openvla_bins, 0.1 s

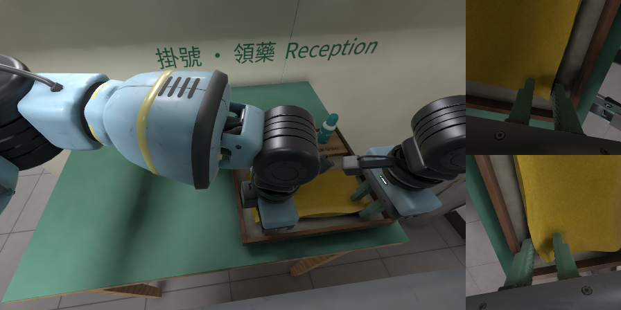R 263 100 402, 0 60 80, -15 -80 59, 24. L 60 116 390, 0 60 80, 13 79 -60, 24. Base. Head -7 53. Camera 411, 0 -61 -80

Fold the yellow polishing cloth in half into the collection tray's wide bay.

128 128 126 128 128 128 55 128 128 126 128 128 128 55 128 128 128 128 128
